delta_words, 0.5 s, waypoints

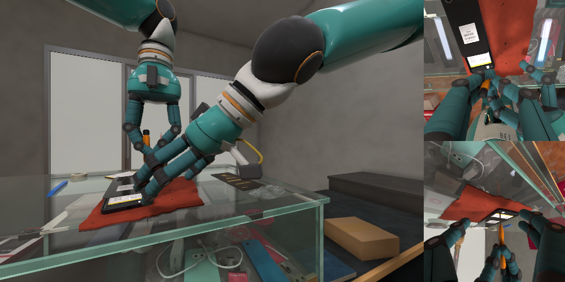R -67 67 240, -64 69 34, -47 0 -88, 85, tips 0 -51 145, 12 51 147, -12 51 147. L -105 16 256, -3 100 0, 97 3 23, 0, tips 0 4 145, 12 -6 147, -12 -4 145. Base. Head -22 0. Camera 113, 0 0 100, 100 0 0

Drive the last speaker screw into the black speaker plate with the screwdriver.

R up 1 close 1t500499500i500500500m500500500 L left 1 down 1 near 10 tipnear 1 cw 60t500499499i500503499m500499500
